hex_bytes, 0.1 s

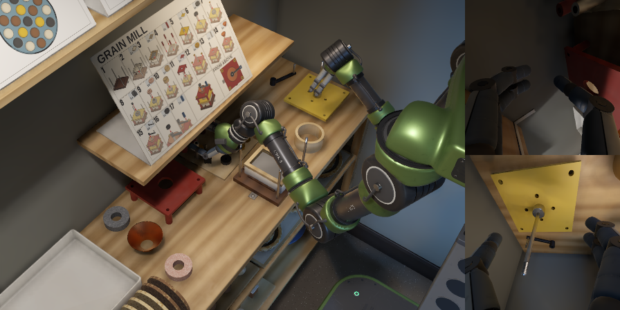R 328 1285 1450, -16 93 32, -63 15 -76, 115, tips 0 -67 145, 12 65 147, -12 65 147. L -100 1262 1153, -86 38 34, 13 81 -58, 31, tips 0 25 145, 12 -24 147, -12 -24 147. Base. Camera 1427, 1 76 65, 100 -1 0

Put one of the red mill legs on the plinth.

80080080080080080016F8008008008008008008008008008417E48608898B996BC16800800800800800800800800800800800800
